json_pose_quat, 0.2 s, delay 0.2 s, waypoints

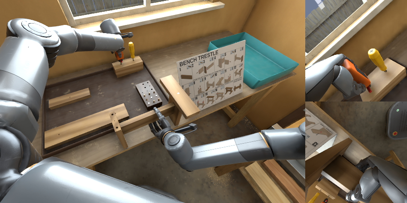R 442 100 944, 74 67 -1, 0 -1 -100, 63, tips 17 5 124, 27 84 125, 6 84 124, -16 85 121. L 765 431 1003, 3 3 -100, -81 -58 -4, 35, tips 22 -18 123, 26 -70 125, 6 -68 125, -14 -62 121. Base. Camera 120 21 1498, 57 17 -80, 29 -96 0
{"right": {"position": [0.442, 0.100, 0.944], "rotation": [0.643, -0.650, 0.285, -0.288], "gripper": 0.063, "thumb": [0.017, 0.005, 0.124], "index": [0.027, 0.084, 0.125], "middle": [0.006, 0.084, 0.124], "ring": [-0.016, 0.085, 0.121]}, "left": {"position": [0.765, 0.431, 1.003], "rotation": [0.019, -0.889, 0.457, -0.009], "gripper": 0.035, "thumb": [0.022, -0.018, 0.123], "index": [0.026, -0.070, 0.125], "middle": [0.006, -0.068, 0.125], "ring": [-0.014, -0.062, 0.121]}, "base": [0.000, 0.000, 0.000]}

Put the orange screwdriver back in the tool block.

{"right": {"position": [0.441, 0.098, 0.939], "rotation": [0.641, -0.651, 0.288, -0.286], "gripper": 0.048, "thumb": [0.022, 0.056, 0.110], "index": [0.028, 0.061, 0.122], "middle": [0.003, 0.071, 0.121], "ring": [-0.020, 0.079, 0.121]}, "left": {"position": [0.765, 0.431, 1.001], "gripper": 0.021, "thumb": [0.023, -0.037, 0.119], "index": [0.025, -0.058, 0.122], "middle": [0.006, -0.062, 0.123]}, "base": [0.000, 0.000, -0.001]}
